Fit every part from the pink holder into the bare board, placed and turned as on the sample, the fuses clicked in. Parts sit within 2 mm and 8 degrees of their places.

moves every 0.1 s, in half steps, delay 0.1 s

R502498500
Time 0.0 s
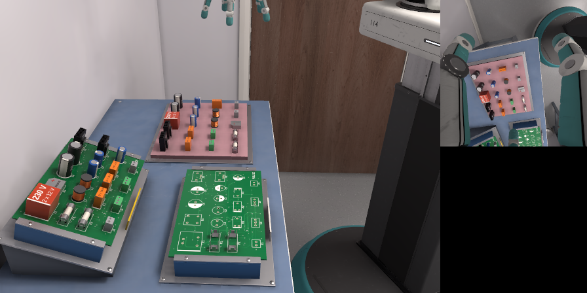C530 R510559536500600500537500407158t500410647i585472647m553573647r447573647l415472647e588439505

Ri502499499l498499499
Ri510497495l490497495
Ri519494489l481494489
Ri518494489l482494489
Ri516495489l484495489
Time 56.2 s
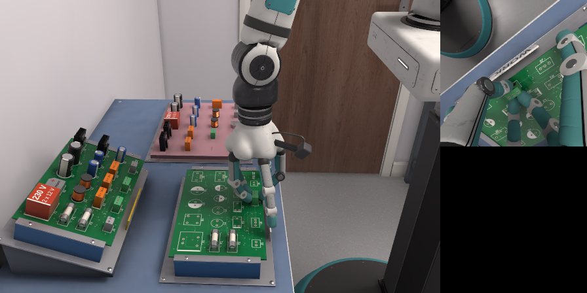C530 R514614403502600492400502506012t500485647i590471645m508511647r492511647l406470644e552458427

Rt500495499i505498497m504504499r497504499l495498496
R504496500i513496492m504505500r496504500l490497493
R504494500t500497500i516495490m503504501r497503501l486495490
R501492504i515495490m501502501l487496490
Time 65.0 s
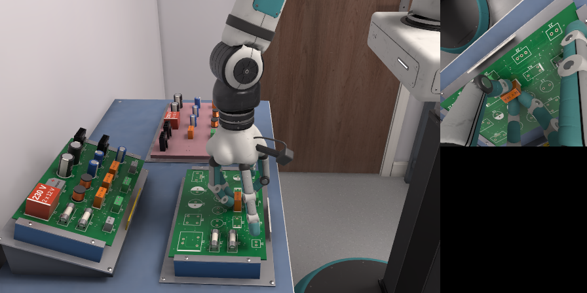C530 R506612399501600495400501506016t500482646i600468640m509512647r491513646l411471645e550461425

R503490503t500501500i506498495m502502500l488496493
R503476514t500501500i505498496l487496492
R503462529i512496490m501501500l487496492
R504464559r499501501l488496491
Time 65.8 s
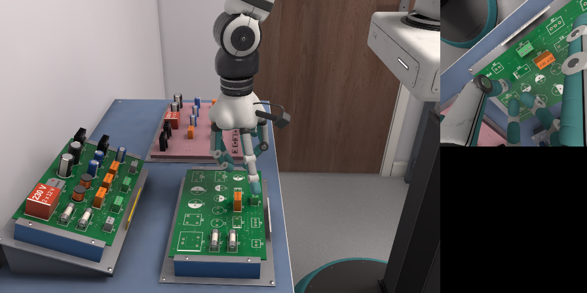C530 R507605422501600496400502505020t500482647i606465635m511514646r490515647l389464630e553453438

R506508607503500501500
R506508607l499500499
R506510607
R506510607503500501500
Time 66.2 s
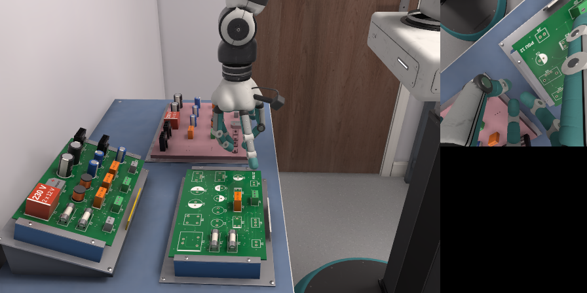C530 R507607442501600496400501505020t500482647i606465635m511514646r490515647l388463629e552453447

R506510607
R506508607
R506510609503500501500
R506510609
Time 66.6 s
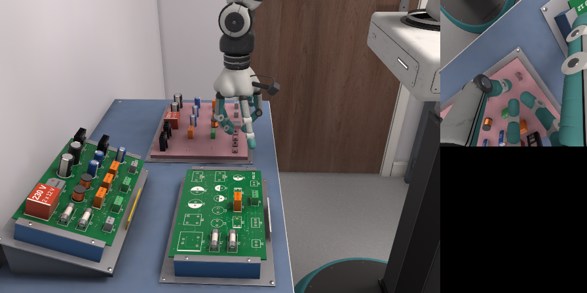C530 R508610468500600497400500505020t500482647i606465635m511514646r490515647l387463629e550454464

R506510607
R504508608504500499500
R506510607
R505510606503500501500
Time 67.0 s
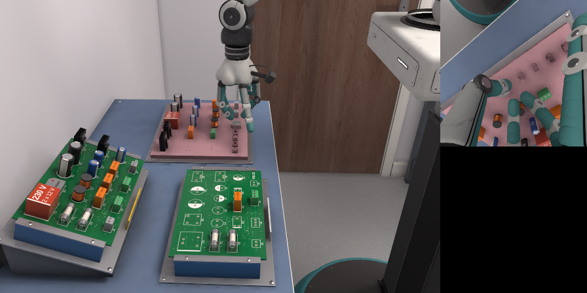C530 R509612492501600498400501505020t500482647i606465635m511514646r490515647l387463629e550458477

R505510606
R505508606503500501500
R505508601
R504506582
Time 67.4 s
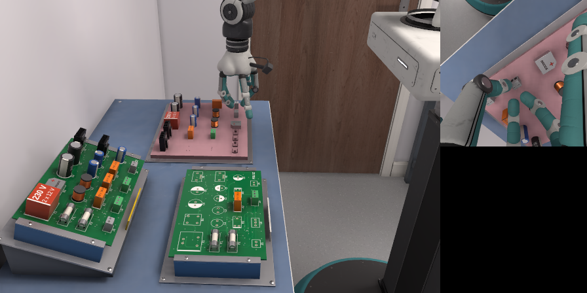C530 R510614512500600499400500505020t500482647i606465635m511514646r490515647l387463629e551461487

R504504561503500501500
R502502533
R502500510502500499500
hold
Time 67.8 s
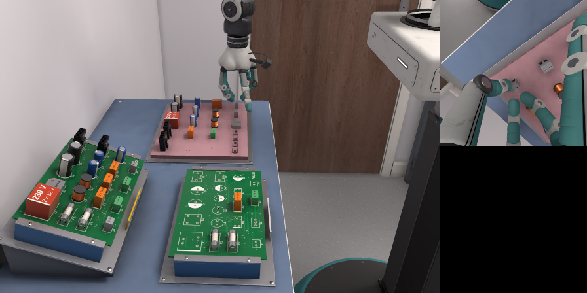C530 R510616524500600499400500505020t500482647i606465635m511514646r490515647l387463629e552465494

hold
hold
hold
R501498497
R502498495
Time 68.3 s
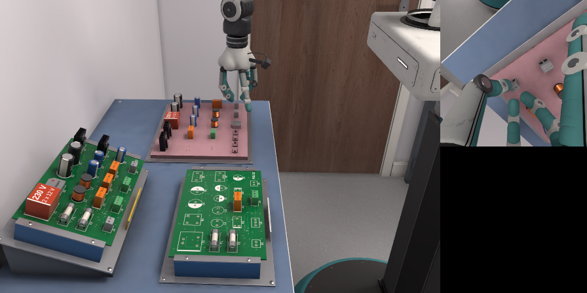C530 R510615523500600500400500505020t500482647i606465635m511514646r490515647l387463629e552465494

hold
R502498499
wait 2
R502510499
R502520499
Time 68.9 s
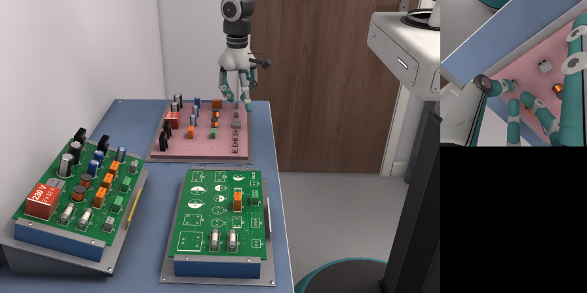C530 R510616523500600500400500505020t500482647i606465635m511514646r490515647l387463629e552465494

R500522500
R502518499
R502510499
hold
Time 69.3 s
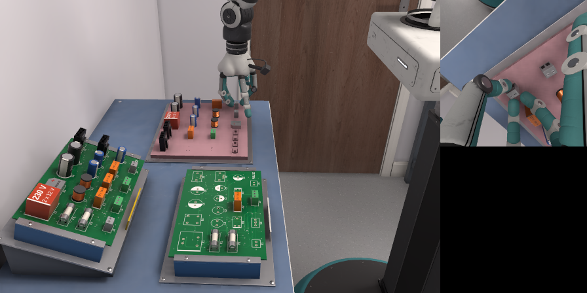C530 R510620523500600500400500505020t500482647i606465635m511514646r490515647l387463629e550468495

hold
Rt500502500i506498494m499499500r501498500
Rt500505500m497496500r503495500
Rt500505500
Rt500505500m497496500r504495500
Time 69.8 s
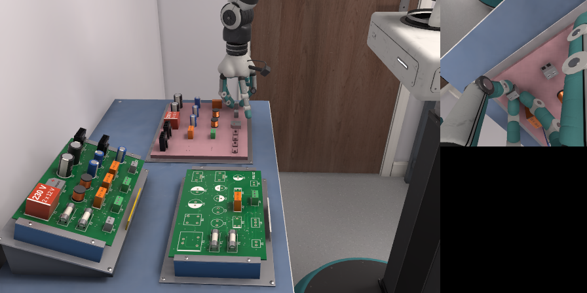C530 R510620523500600500400500505013t500486647i608465634m509512647r491512647l387463629e550468495

Rt500501499m499499499r501499499
Rt500506496i504499496m497496497r504495496l502500502
Rt500511493i501500499m494492494r506491493l504501504
Rt500515491i498501502m493490493r508489492l506502505
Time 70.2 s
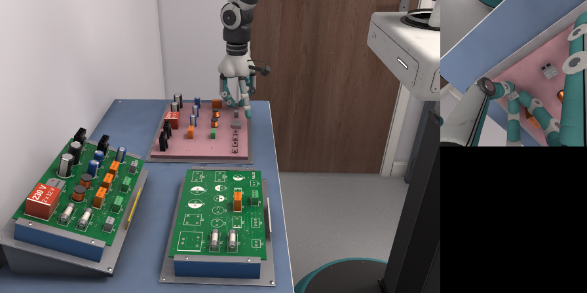C530 R510620523500600500400500505010t500487646i607465634m508511646r493510646l389464630e550468495

Rt500514492i496501503r507490493l506502505
Ri496501503l506502505
Ri496501503m494490494l506502505
Ri495502504r506489494l506502504
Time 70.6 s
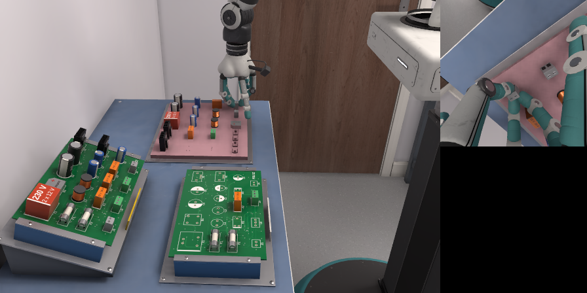C530 R510620523500600500400500505009t500488646i603466638m507511646r493511646l396466636e550468495

Rl506502504
R504494499i498501501r505489493l506502504
R502478495l507502504
R502460484m495490494l507502504
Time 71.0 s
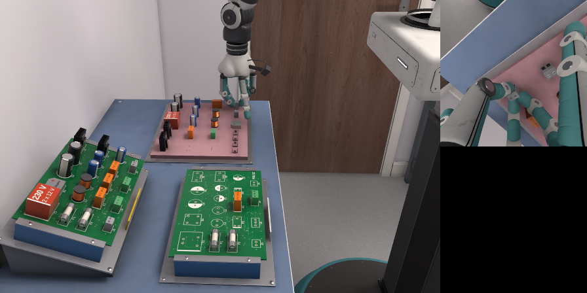C530 R510619523500600500400500505009t500488646i597469642m507511646r493510646l403468641e551467495

R503452454
R503456421l505502503
R501472399
R502484392
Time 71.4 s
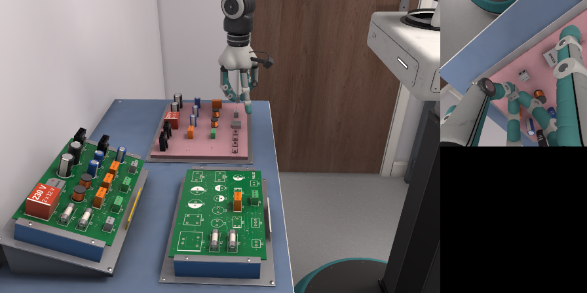C530 R510611511500600500400500505009t500488646i595469643m507511646r493510646l409470644e553460488

R504492389
R504494389
R504494389
R504494391498498501500
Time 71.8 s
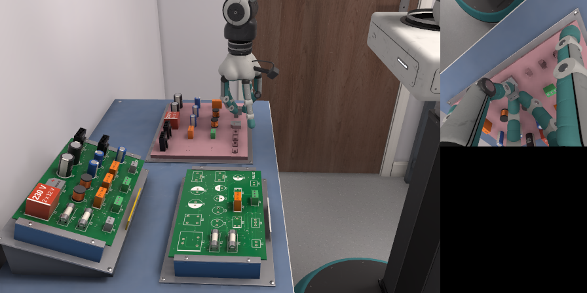C530 R511609483500600500400500505009t500488646i595469643m507511646r493510646l410471645e552454471

R504494391
R504494389
R504494389
R504496391
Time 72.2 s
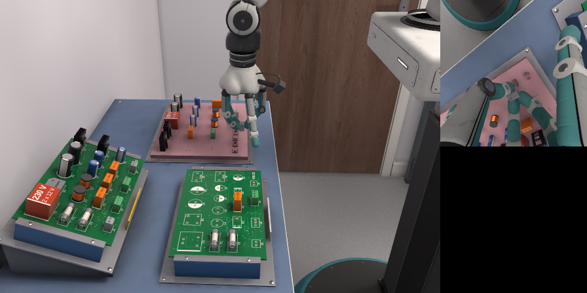C530 R511608462500600500400500504009t500488646i595469643m507511646r493510646l410471645e552452461

R504494391
R502494392m496489494r504489494
R502494392497498499500
R502494390
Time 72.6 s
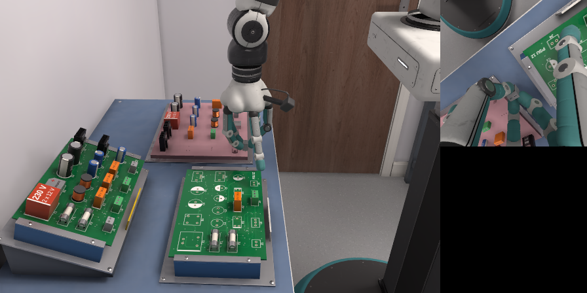C530 R512607435500600500400500503009t500488646i595469643m508510646r493510646l410471645e554452443

R504494391
R502494392
R502494392
R502494392
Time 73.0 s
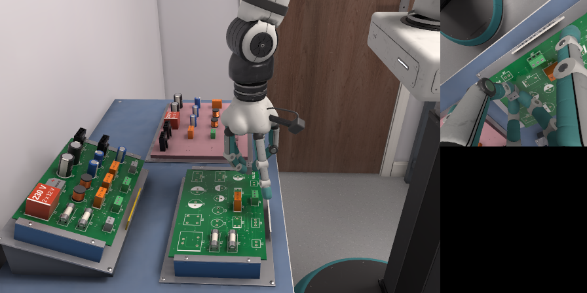C530 R512606410501600500400501503009t500488646i595469643m508510646r493510646l410471645e556453430

R504494391
R504496391
R502502392
R504510400
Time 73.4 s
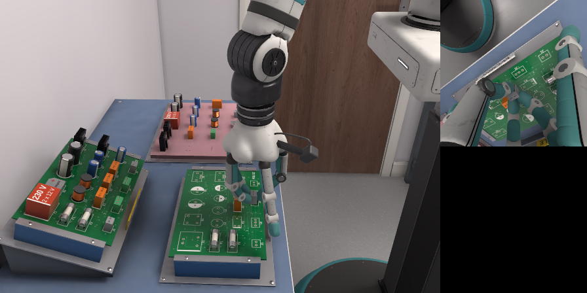C530 R513606386500600500400500503009t500488646i595469643m508510646r493510646l410471645e558458418

R503524426
R502532456
R502522482
hold
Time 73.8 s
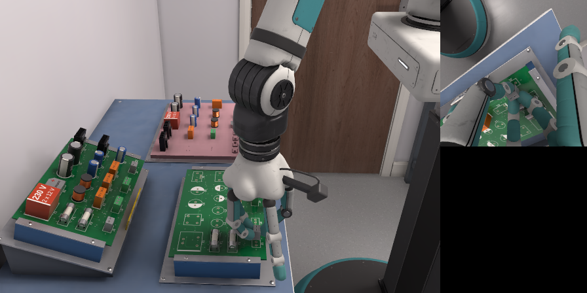C530 R513612374501600500400501503009t500488646i595469643m508510646r493510646l410471645e556464411

R503498503498498501500
hold
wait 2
R501498502m497489494r503489494
hold
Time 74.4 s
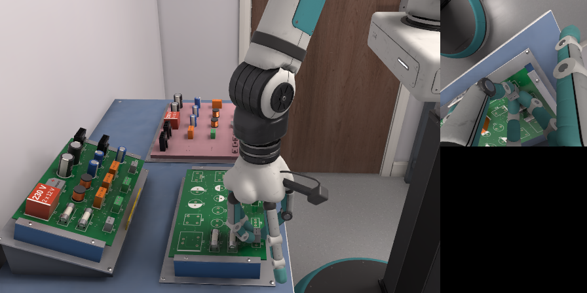C530 R513612374500600499400500502009t500487646i595469643m508510646r493510646l410471645e556464411

R501498504
hold
hold
hold
R501498504497500499500
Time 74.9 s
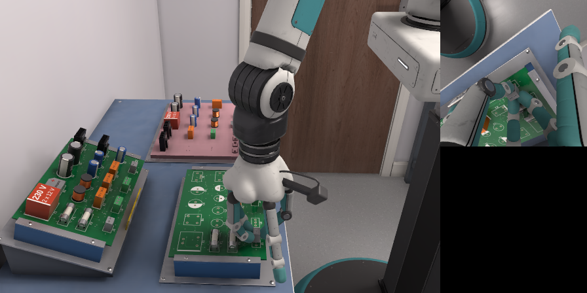C530 R513612375500600499400501502009t500487646i595469643m508510646r493510646l410471645e556464411

R501500504
R501502502
R503502501500498500500
R503502501
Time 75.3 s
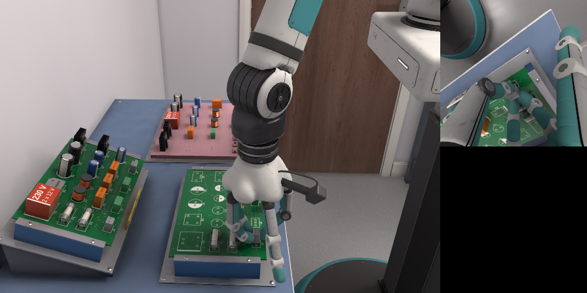C530 R513612375501600498400501502009t500487646i595469643m508510646r493510646l410471645e555464411

R503504501
R503504501
R501502504
R501500504
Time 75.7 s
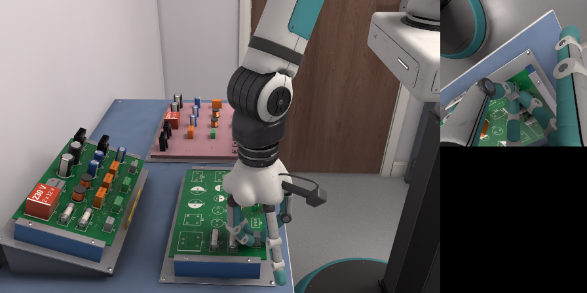C530 R513614375501600498400501502009t500487646i595469643m508510646r493510646l410471645e555465411

hold
R503498501
hold
hold
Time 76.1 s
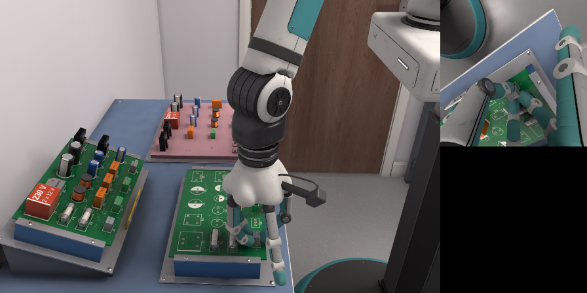C530 R513614375501600498400501502009t500487646i595469643m508510646r493510646l410471645e555465411

hold
R501500502t500507496i502499499m498494497r501494497
R501502502t500501500i501500500m500499500r500499500
Rt500499500m500501500r500501500
Rm501501500r499501500
Rt500500499
R503498501t500499500i502499499m501501500r499501500l498500499
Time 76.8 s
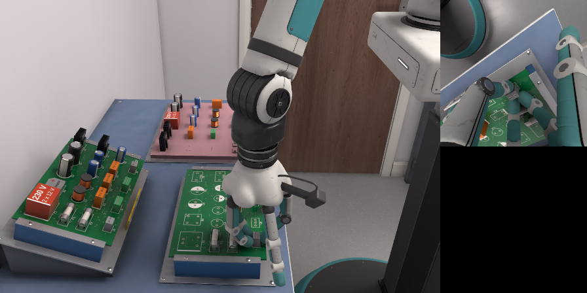C530 R513614375501600498400501502013t500485647i594470644m508512646r492511647l410471645e555465411

Rt500496500i504498497m503503500r497504500l496499498
R503496501
R503494501i507498496m502502500l493497496
R503490503i511497492r499501500l488496492
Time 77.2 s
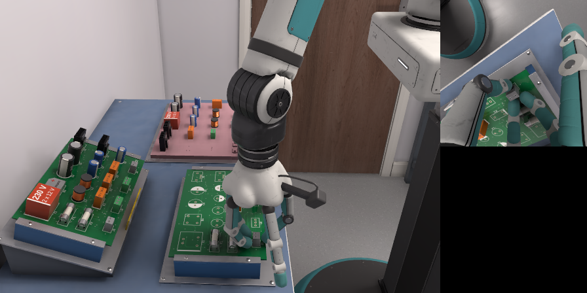C530 R513614375501600498400501502020t500482647i598468641m511514646r490515646l406470643e555465411

R503476512l487496491
R501462525i505498496l488496491
R500462556l490497492
R499472584i504498497
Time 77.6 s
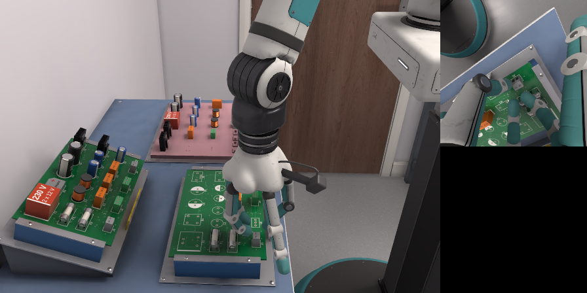C530 R513608381501600498400501501021t500481647i606466636m511515646r489515646l392465633e557460416

R498486600500502500500i504499496l496498496
R500500603
R499506606i504499497l498499499
R499506608
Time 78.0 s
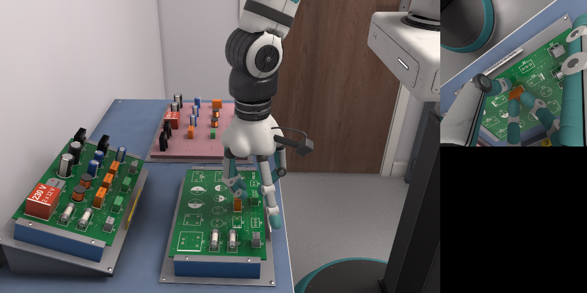C530 R512607400501600498400501502021t500481647i606466635m511515646r489515646l388463630e556456424

R499506606i504499497
R499506606503502501500i504499497
R501508607i504499496
R501508607i503499497
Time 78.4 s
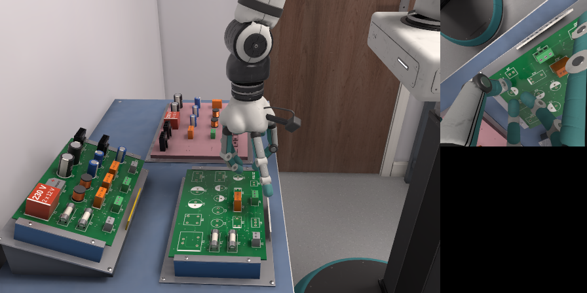C530 R512609426501600498400501503021t500481647i610465632m511515646r489515646l387463629e552454439

R499506606i504499496
R499506606i504498496
R499508606
R499508606503502501500
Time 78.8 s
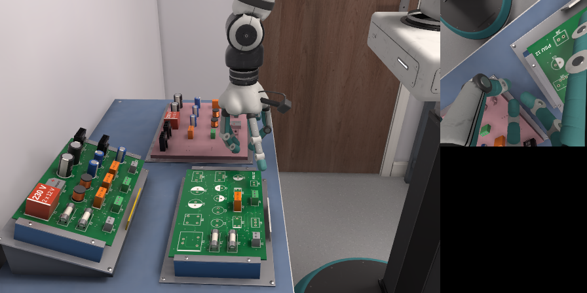C530 R511611449501600498400501503021t500481647i612464630m511515646r489515646l387463629e550454452

R499506606
R499506606i501500499
R499506608
R499508608
